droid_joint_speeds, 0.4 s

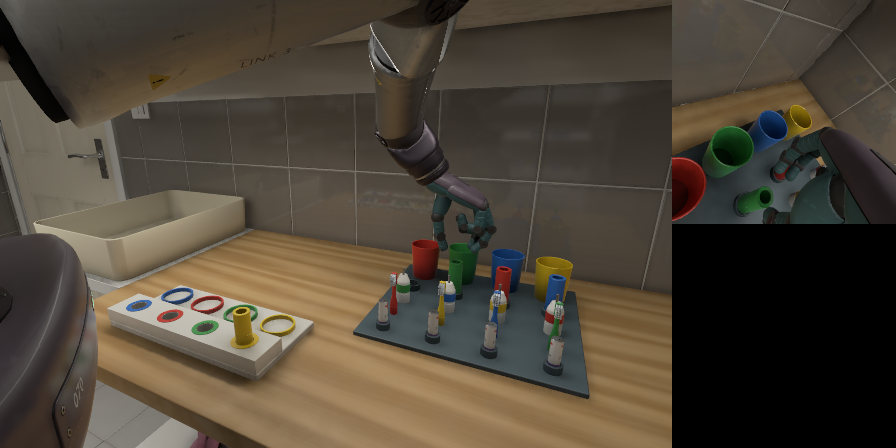R joints 0 74 55 65 83 -69 -80, 695 211 113, -1 0 -100, 85 -53 -1, 36, tips 15 21 124, 23 72 125, 6 73 126, -10 40 66, -21 39 59. Torso joints 763. Base. Camera 196 -241 351, 46 84 -29, 87 -49 -3

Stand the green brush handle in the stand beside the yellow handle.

[0.00, 0.00, 0.00, 0.01, -0.01, 0.01, 0.03, 0.62, 0.000, 0.000, 0.000, 0.000, 0.000, 0.000, 0.000, 0.000, 0.000, 0.000, 0.000, 0.000, 0.000, 0.000, 0.000, 0.000, 0.000, 0.000, 0.000]
